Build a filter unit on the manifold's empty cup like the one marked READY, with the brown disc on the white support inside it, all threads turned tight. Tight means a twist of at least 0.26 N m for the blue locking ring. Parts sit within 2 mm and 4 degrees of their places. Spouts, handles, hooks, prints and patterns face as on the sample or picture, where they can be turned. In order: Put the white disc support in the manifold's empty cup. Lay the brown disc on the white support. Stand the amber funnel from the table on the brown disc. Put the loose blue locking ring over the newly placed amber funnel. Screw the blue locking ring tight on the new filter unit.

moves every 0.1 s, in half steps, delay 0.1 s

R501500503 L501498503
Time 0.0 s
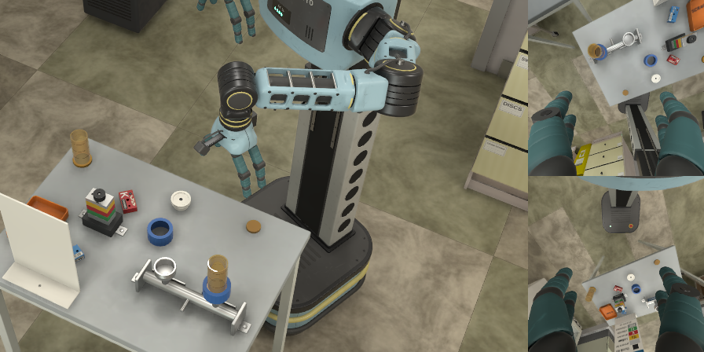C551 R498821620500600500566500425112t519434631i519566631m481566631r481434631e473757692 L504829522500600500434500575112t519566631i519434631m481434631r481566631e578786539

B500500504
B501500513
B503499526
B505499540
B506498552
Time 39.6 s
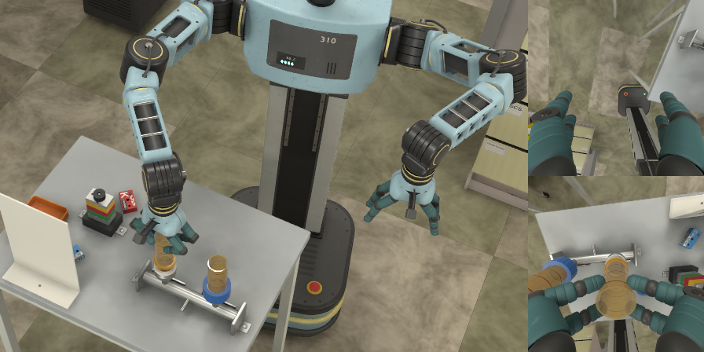C551 R471879509500600500414500551022t519481609i519519609m481518608r481481609e456824585 L589846509500600500402500519112t519566631i519434631m481434631r481566631e638803568

R499506502
R501510503
R501512503
R500514504
R500512504
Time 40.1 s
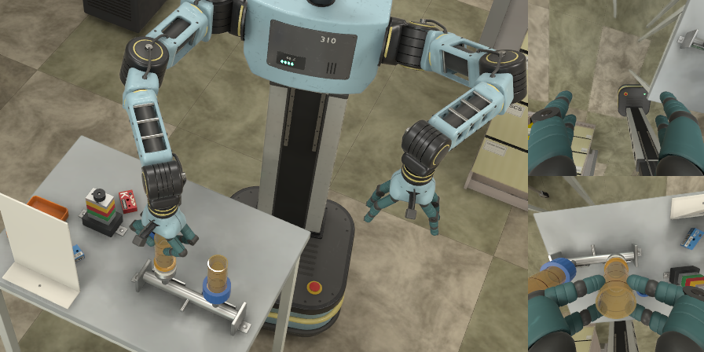C551 R471881509500600500414500551022t519481609i519519609m481518608r481481609e456825585 L589846509500600500402500519112t519566631i519434631m481434631r481566631e638803568

R500508504
hold
hold
R499502502m500497499r500503499
Rt500498506i500501506m500502506r500498506
Rt500484518i500516519m500517519r500483519
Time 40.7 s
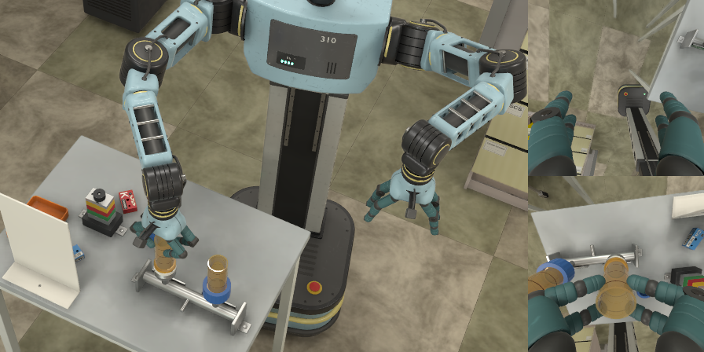C551 R471882509500600500414500551022t519481609i519519609m481519609r481481609e456825585 L589846509500600500402500519112t519566631i519434631m481434631r481566631e638803568

Rt500466522i500535523m500536523r500464523
Rt500460516i500543516m500543516r500457516
Rt500469505
Rt500484500i500517500
Rt500494499i500507499m500507499r500493499
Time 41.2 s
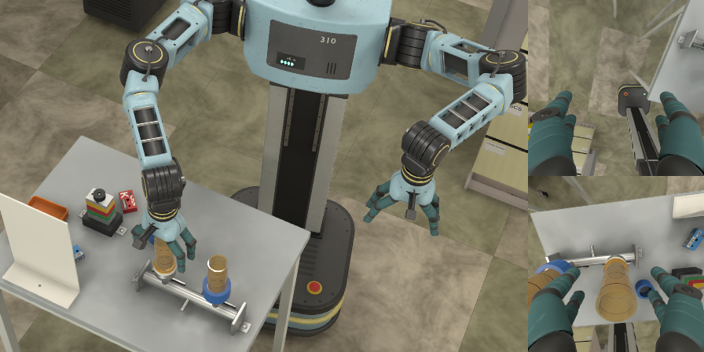C551 R471883509500600500414500551108t518438632i519562632m481561632r481438632e456825585 L589846509500600500402500519112t519566631i519434631m481434631r481566631e638803568

Rm500503500
R501498503t500505500i500494500m500494500r500506500
R501494503t500512500i500488500m500487500r500512500
R500486504t500512500i500488500m500488500r500512500
R501468507t500511500i500489500m500489500r500511500
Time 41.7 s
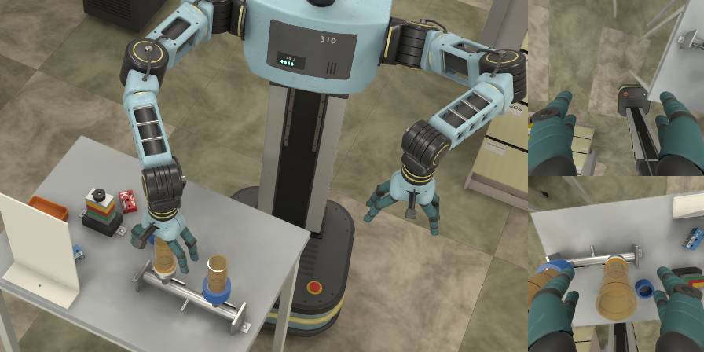C551 R471882509500600500414500551099t518443631i519558631m481557631r481442631e456825585 L589846509500600500402500519112t519566631i519434631m481434631r481566631e638803568

R500450513496500503500t500511500i500489500m500489500r500511500e494468511
R497436528490500506500t500511500i500489500m500489500r500511500e472456528
R494430545484498509500t500502500i500496500m500496500r500504500e447454549
R489442569475496514500t500514499i500477498m500477498r500523498e420462573
R487462588468494517500t500501500i500499500m500499500r500501500e407474595
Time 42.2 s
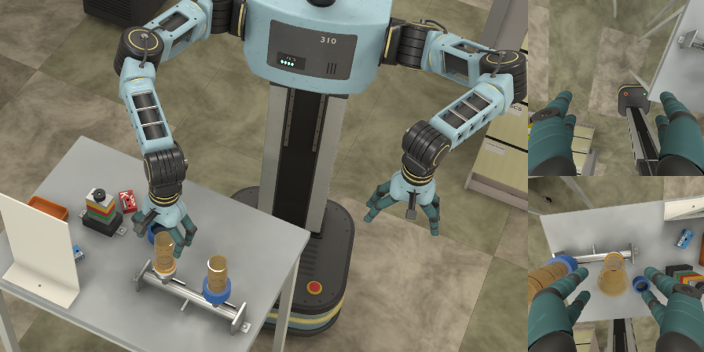C551 R470872513496600494414500551073t518455631i519545631m481544631r481455631e448817592 L589846509500600500402500519112t519566631i519434631m481434631r481566631e638803568

R486498603462494521500t500516498i500477497m500477497r500523497e403488610
R488532609459494521500t500497500i500506500m500506500r500495500
R489568605460494520500
R492594596465494520500
R494612585468494517500r500494500
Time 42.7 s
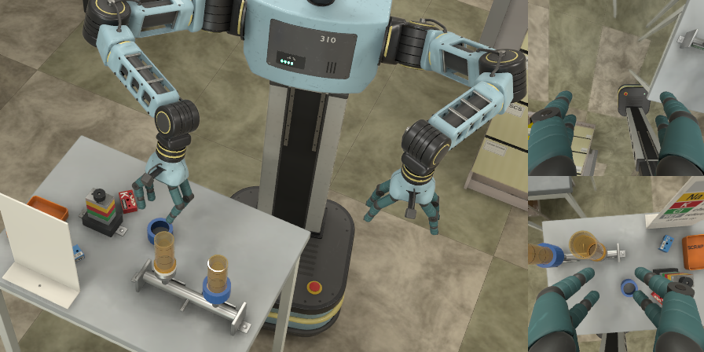C551 R467875531483593467412500548061t518461631i519537631m481537631r481463631e431819613 L589846509500600500402500519112t519566631i519434631m481434631r481566631e638803568

R496622577472494515500i500502500
R497620566476496512500
R497614557479496509500
R499596545485496508500
R498580533488496505500e498528504
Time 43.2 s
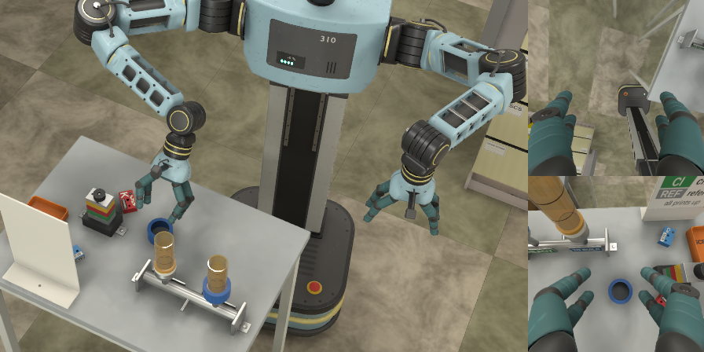C551 R465899545475583450411500545065t518459631i519541631m481541631r481460631e426830622 L589846509500600500402500519112t519566631i519434631m481434631r481566631e638803568

R499554520494498503500
R501534512
R500516504
hold
hold
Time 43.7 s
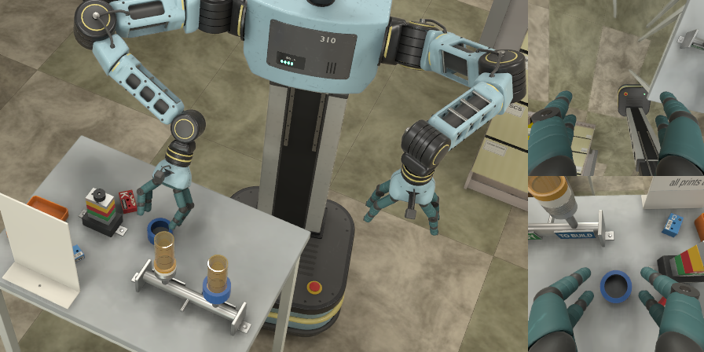C551 R465908548474581447410500544065t518459631i519541631m481541631r481460631e426832621 L589846509500600500402500519112t519566631i519434631m481434631r481566631e637803568

R501500503
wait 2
R502502501
R502506501
R502516501
R502524501
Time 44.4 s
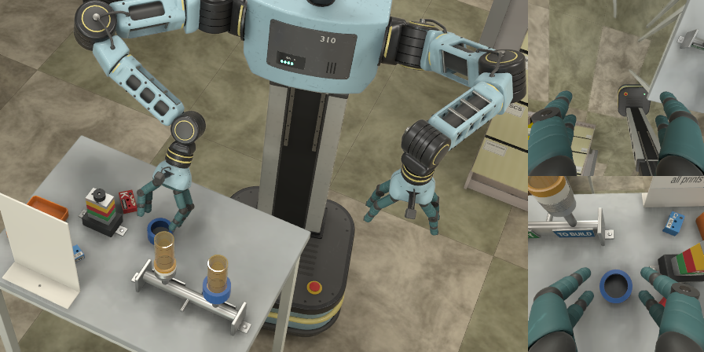C551 R465909548474581447410500544065t518459631i519541631m481541631r481460631e426832621 L589846509500600500402500519112t519566631i519434631m481434631r481566631e637803568

R502532501
R504538502e504528488 Le496498498
R501540503
R501540503
R501534503
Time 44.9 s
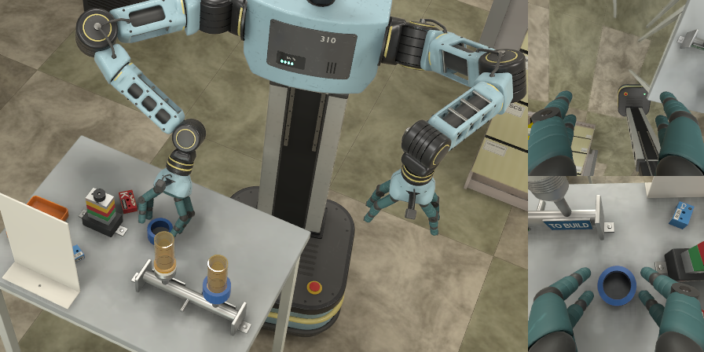C551 R465917547474581447410500544065t518459631i519541631m481541631r481460631e427837619 L589846509500600500402500519112t519566631i519434631m481434631r481566631e637803568

R501526503
R501518503
hold
R501504503
hold
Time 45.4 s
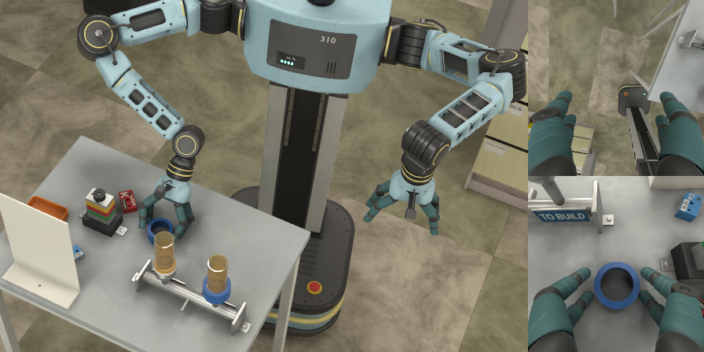C551 R466921548474581447410500544065t518459631i519541631m481541631r481460631e427838617 L589846509500600500402500519112t519566631i519434631m481434631r481566631e637803568

Rt500505500i500495500m500495500r500505500
hold
Rt500505500
Rt500505500i500495500m500495500r500505500
Rt500505500i500495500m500495500r500505500
Rt500505500i500495500m500495500r500505500
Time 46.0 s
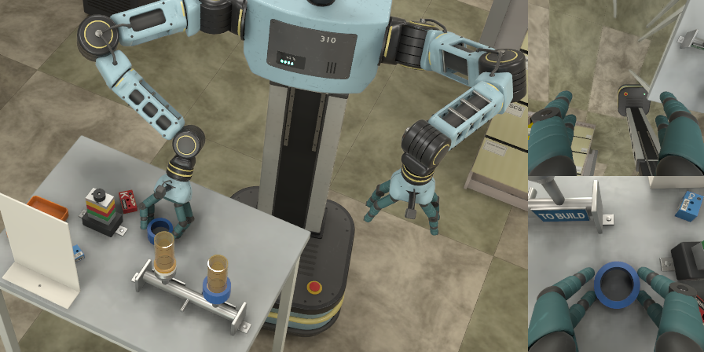C551 R466921548474581447410500544053t519466631i519535631m481536631r481465631e427838617 L589846509500600500402500519112t519566631i519434631m481434631r481566631e637803568

Rt500501500i500499500m500495500r500505500
Rm500495500r500505500
Rm500500499r500505500
Rt500503499i500496499m500497499r500503499
Rt500507499i500490499m500491499r500508499
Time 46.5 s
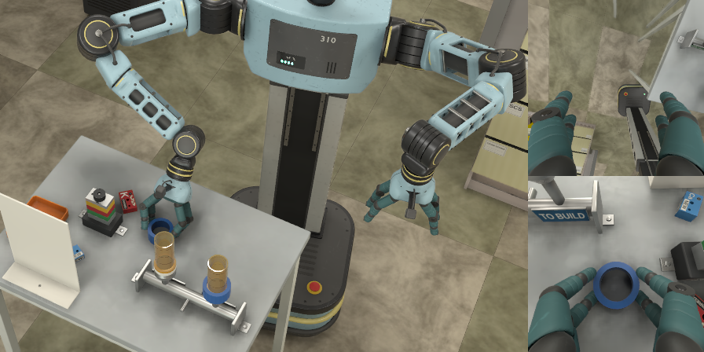C551 R466921548474581447410500544051t519467631i519534631m481533631r481469631e427838617 L589846509500600500402500519112t519566631i519434631m481434631r481566631e637803568

Rt500510498i500485497m500485497r500513497
Rr500514497
hold
hold
Rm500487498
hold
R500500500
hold
hold
R502500501
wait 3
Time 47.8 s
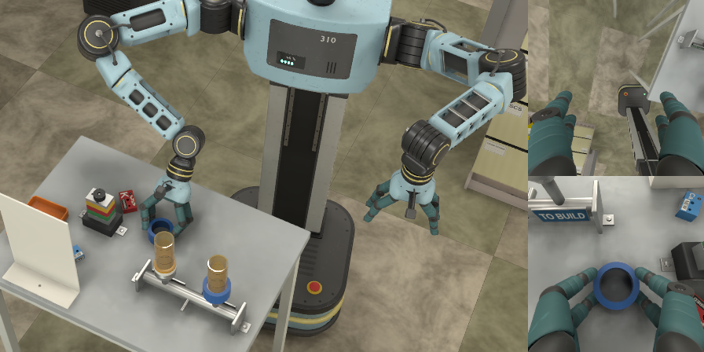C551 R466921547474581447410500544047t519469631i519532631m481532631r481470631e427838617 L589846509500600500402500519112t519566631i519434631m481434631r481566631e637803568

R500496500
R500490500
R501478498500498500500
R502462496500494500500
R503440490500486500500
R502420483499478502500
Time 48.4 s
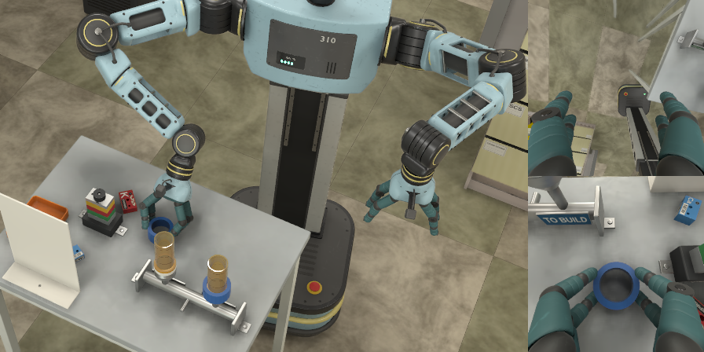C551 R466917547475581447409500542047t519469631i519532631m481532631r481470631e426837619 L589846509500600500402500519112t519566631i519434631m481434631r481566631e637803568

R502400474499468502500
R503388465500460500500
R504378459500454500500e489458542
R506374455500452500500
R504372454498450499500
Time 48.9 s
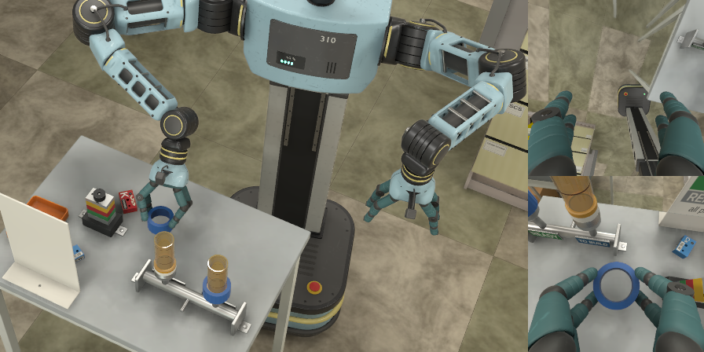C551 R466897540488581443402499519047t519469631i519532631m481532631r481470631e424829627 L589846509500600500402500519112t519566631i519434631m481434631r481566631e637803568

R505372453498450499500
R505378453500446500500
R507386449500444500500
R507406445500438500500
R507426440500434500500
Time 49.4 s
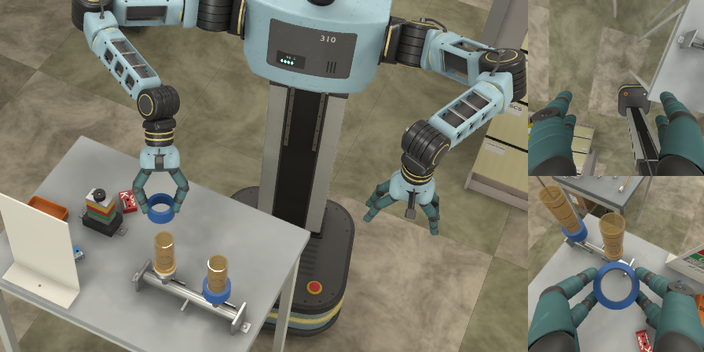C551 R468873530509581443401500483047t519469631i519532631m481532631r481470631e424824628 L589846509500600500402500519112t519566631i519434631m481434631r481566631e638803568

R506450433500426500500
R506470429500422500500
R507488427498422499500
R510500430498426499500e543506405
R509506444496438498500e542508416
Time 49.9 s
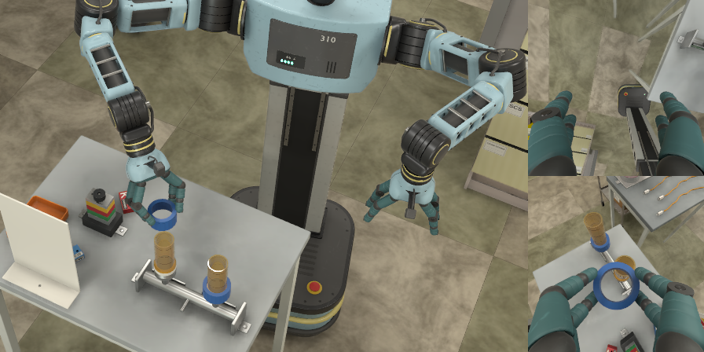C551 R469865517536582456422500437047t519469631i519532631m481532631r481470631e430823613 L589846509500600500402500519112t519566631i519434631m481434631r481566631e638803568

R507510456498452499500
R505510473497468501500
R502510488497482501500
R502506496
hold
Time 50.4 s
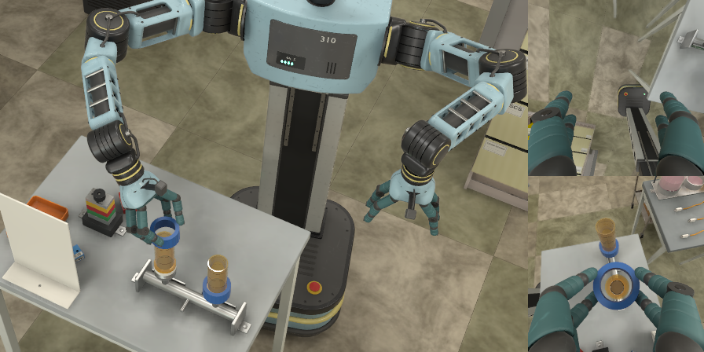C551 R471867509548582467443500418047t519469631i519532631m481532631r481470631e435824604 L589846509500600500402500519112t519566631i519434631m481434631r481566631e638803568

hold
R501500503
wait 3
R500500504
R498506504
R498512504
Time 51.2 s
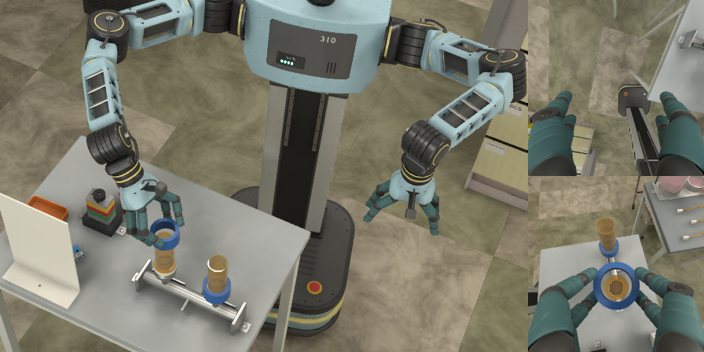C551 R470867509548581467443500418047t519469631i519532631m481532631r481470631e435824604 L589846509500600500402500519112t519566631i519434631m481434631r481566631e638803568

R498522504
R500530504
R500536504
R500538504
R501540503
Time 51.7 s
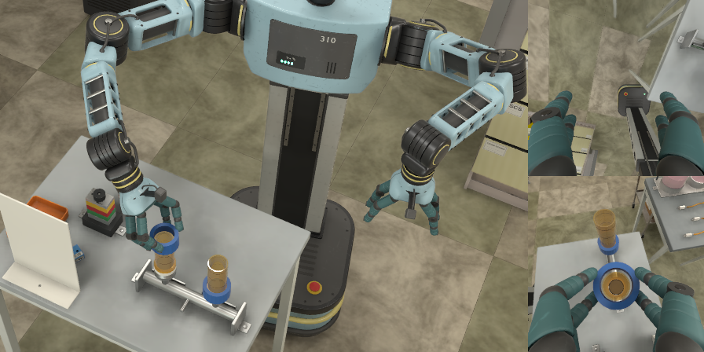C551 R470874509548581467443500418047t519469631i519532631m481532631r481470631e435827604 L589846509500600500402500519112t519566631i519434631m481434631r481566631e638803568

R501544503
R501552503
R501558503
R501562503
R501560503
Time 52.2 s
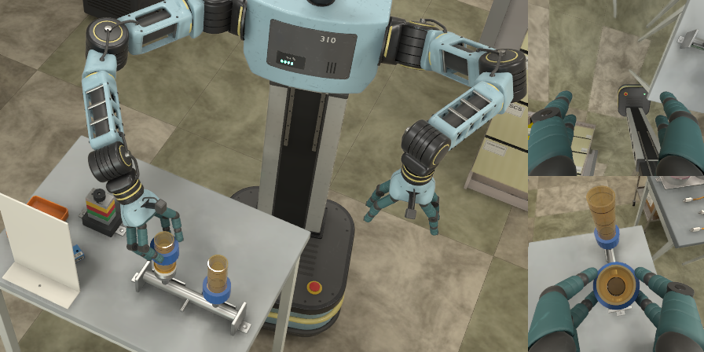C551 R470884509548581467443500418047t519469631i519532631m481532631r481470631e435831604 L589846509500600500402500519112t519566631i519434631m481434631r481566631e638803568

R501554503
R501546503
R501536503
R501530503
R501522503
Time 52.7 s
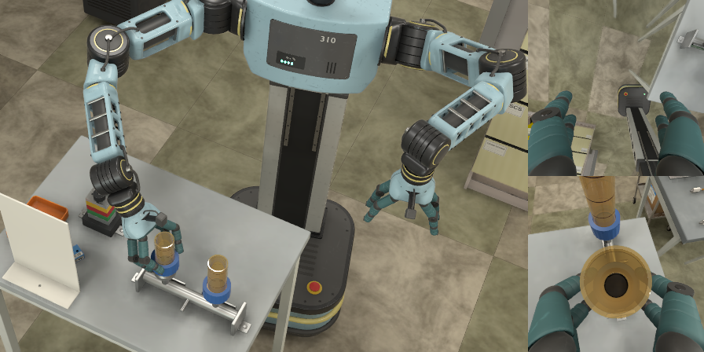C551 R470894509548581467443500418047t519469631i519532631m481532631r481470631e435835603 L589846509500600500402500519112t519566631i519434631m481434631r481566631e638803568

R501514503e505500491
hold
R502502501
hold
hold
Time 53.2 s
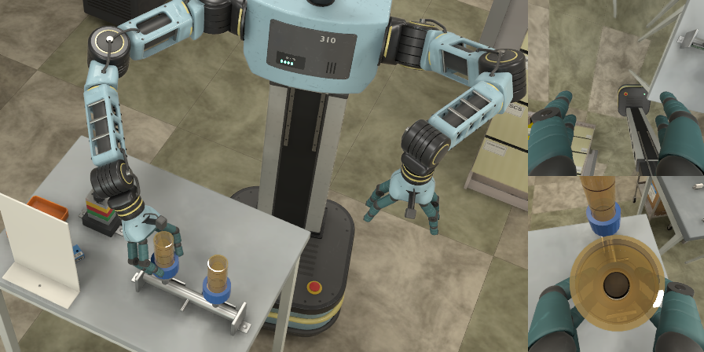C551 R470896510547581467443500418047t519469631i519532631m481532631r481470631e435835603 L589846509500600500402500519112t519566631i519434631m481434631r481566631e638803568

R504498502499510497500t500509499i500485497m500484497r500515497
R505496503497522496500t500510498i500484496m500483496r500516496
R509494505496544495500
R508494506496562495500
R509494505497576496500
R509494505497582496500
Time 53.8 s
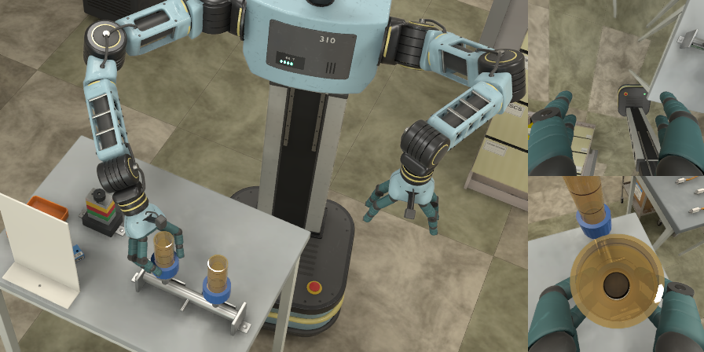C551 R470896510539580455425500434047t519469631i519532631m481531631r481470631e432831608 L589846509500600500402500519112t519566631i519434631m481434631r481566631e637803568

R506492501496584498500
R507492499496586500500e510468489
R509492500496594500500
R512490499494606499500
R515492501496618498500
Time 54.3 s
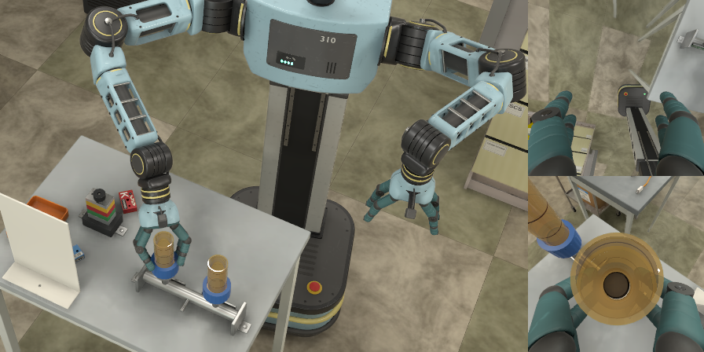C551 R471896510507580441401500488047t519469631i519532631m481531631r481469631e434825606 L589846509500600500402500519112t519566631i519434631m481434631r481566631e638803568

R519494503498630499500
R520496501501636498500e598500396
R520498501503638499500
R514498499503630499500
R511498497503616499500t500508499i500487498m500487498r500512498
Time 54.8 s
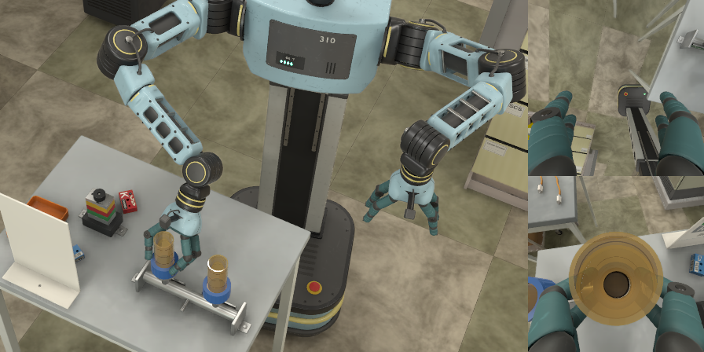C551 R471896510459581458429500570047t519469631i519532631m481531631r481470631e451826588 L589846509500600500402500519112t519566631i519434631m481434631r481566631e638803568

R506498497505588496500t500503500i500496500m500496500r500504500
R503498499502560496500t500499500i500501500m500501500r500499500
R505502503494524515500t500497500i500503500m500503500r500497500
R509506509487490534500t500495500i500504500m500504500r500495500
R512506515486452531500t500493500i500506500m500506500r500492500
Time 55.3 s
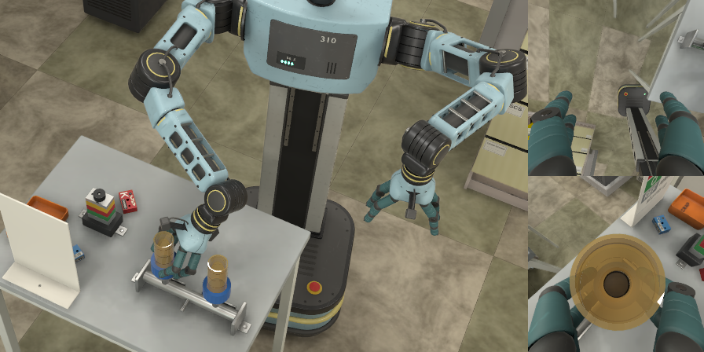C551 R472896509443580482470500595052t519467631i519535631m481534631r481468631e463829580 L589846509500600500402500519112t519566631i519434631m481434631r481566631e638803568

R509502521492420516500t500495500i500505500m500504500r500494500
R500498521495390504500i500504500
R489494517497370501500i500501500
R480488508493360501500i500499500
R476484499490358502500e379504630
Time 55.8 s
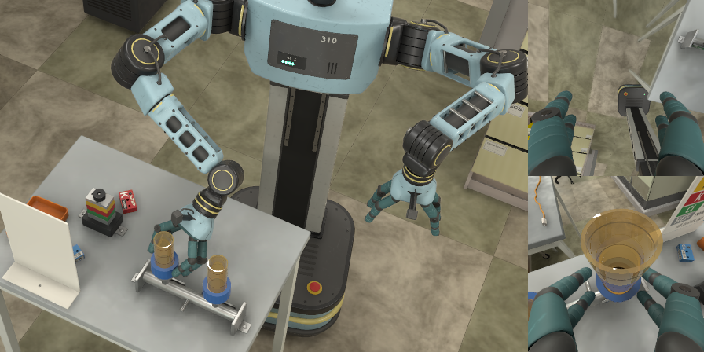C551 R473896511459572444419500559063t519461631i519540631m481538631r481462631e444823594 L590846509500600500402500519112t519566631i519434631m481434631r481566631e638803568

R478486495493364501500e401522622
R481490497496376500500e434520594
R487492500496394498500e461516561
R490492502493412496500e477522540
R493492501493422496500e482550525
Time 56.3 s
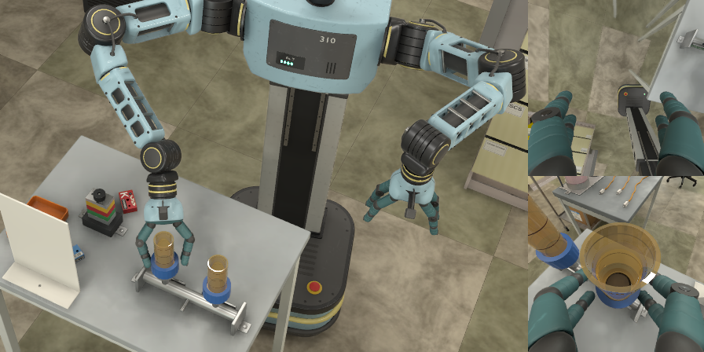C551 R471895510518571432403501476062t519461631i519539631m481538631r481461631e430826612 L589846509500600500402500519112t519566631i519434631m481434631r481566631e637803568

R493498501495420497500e491574509 Le496498498
R494500499498414499500
R495504497499404502500
R499504493500406504500t500505500i500495500m500495500r500505500
R500504491500422504500
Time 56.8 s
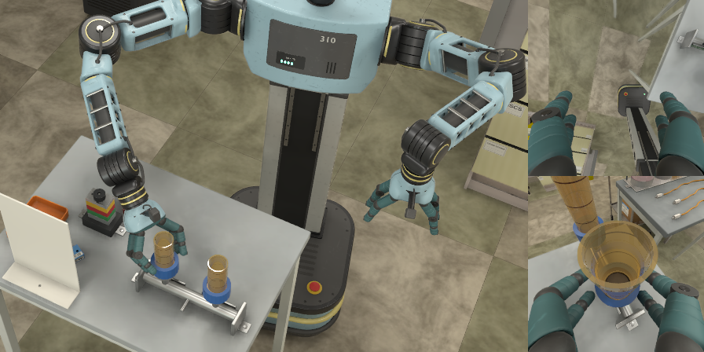C551 R470896510552571453432501427062t519461631i519539631m481538631r481461631e432839609 L589846509500600500402500519112t519566631i519434631m481434631r481566631e637803568

R501502494502444505500t500505500i500495500m500495500r500505500
R501500498t500505500i500495500m500495500r500505500
R499500502501486503500t500505500i500495500m500495500r500501500
Rt499500500i500495500m500500501
R499500502499498502500t500501500i500497500m500497500r500503500
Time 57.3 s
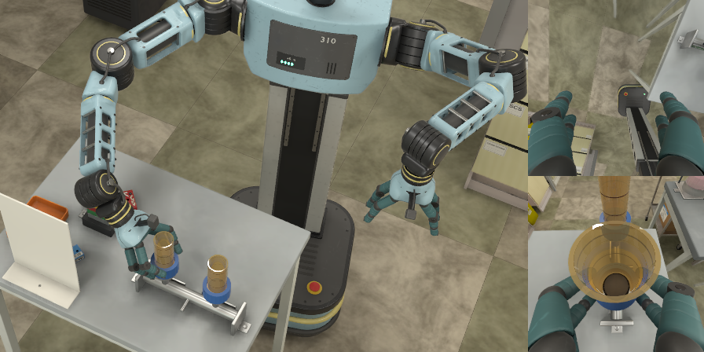C551 R470896509562573471458501409049t519467631i519533631m481533631r481466631e437841601 L589846509500600500402500519112t519566631i519434631m481434631r481566631e638803568

Rt500506499i500491498m500490498r500510498
Rt500511498i500485497m500484496r500517497
R502498505498508499500t500512498i500483496m500482496r500518497
R505494507497520496500
R509492509495544493500r500517497
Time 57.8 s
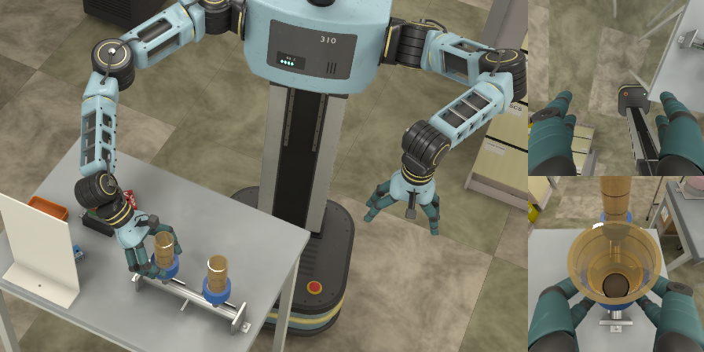C551 R470896509561573470457500410047t519468631i519531631m481532631r481468631e436841602 L589846509500600500402500519112t519566631i519434631m481434631r481566631e638803568

R512488511494566490500
R514488512494582490500e457466568
R513486509497586494500e473448547 Le496498498
R513486505496586495500
R510486503497580496500e499446502
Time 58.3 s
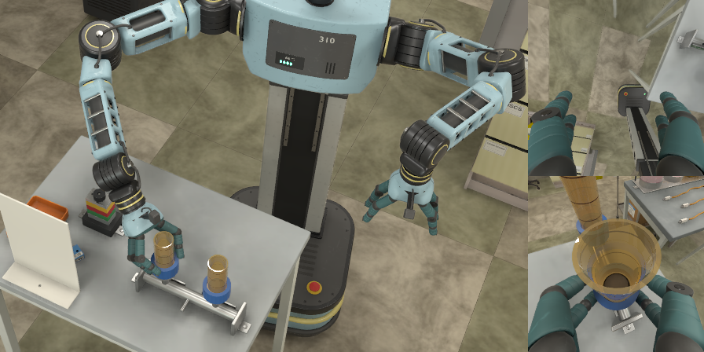C551 R470896510543571444420500440046t519469631i519531631m481532631r481468631e429834613 L589846509500600500402500519112t519566631i519434631m481434631r481566631e638802568

R507486499495578497500e503472495 Le496506495
R509486500496586498500
R511486501494600499500
R518488505496620498500e543514428
R522492509498634499500e572510393
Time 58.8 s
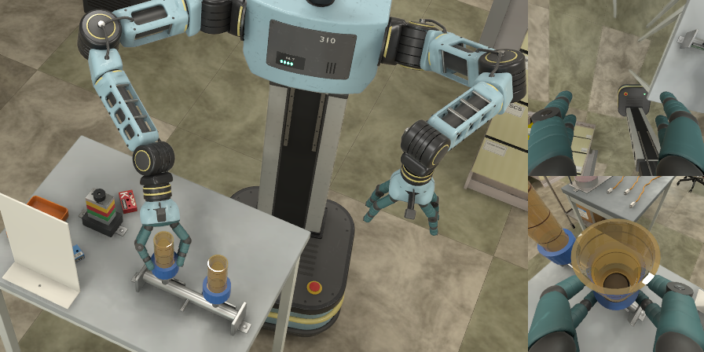C551 R471896510503571430400500495046t519469631i519531631m481532631r481468631e431832609 L589846509500600500402500519112t519566631i519434631m481434631r481566631e638803568

R523496508501642498500e602510371
R522498505504644500500
R520498501504636500500
R514500499503624499500t499508498i500486497m500486497r500513497
R510500498502598501500t500503499i500495499m500495499r500505499
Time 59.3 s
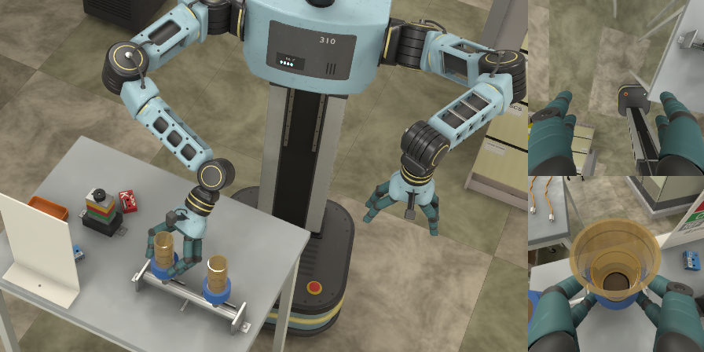C551 R471896509446573458438500579046t519469631i519532631m481532631r481468631e453836586 L589846509500600500402500519112t519566631i519434631m481434631r481566631e638803568

R505500498500568500500t500499500i500501500m500501500r500499500
R505500503500530500500t500497500i500503500m500503500r500497500
R507498508500496500500t500496500i500505500m500505500r500496500
R507498513500458500500t499494500i500506500m500506500r500494500
R505496516499424502500t499494500i500505500m500504500r500496500
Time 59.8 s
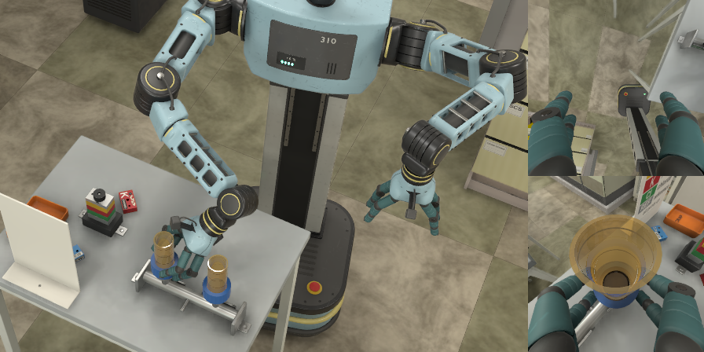C551 R472897510436573477466500594055t519465631i519536631m481536631r481465631e460837582 L590846509500600500402500519112t519566631i519434631m481434631r481566631e638803568

R498494517496394503500t499496500i500503500m500502500
R493492514495374502500t500499500i500501500
R485488508492362502500
R479486500492358502500i500499500e387480632
R480488496492362502500e416478616
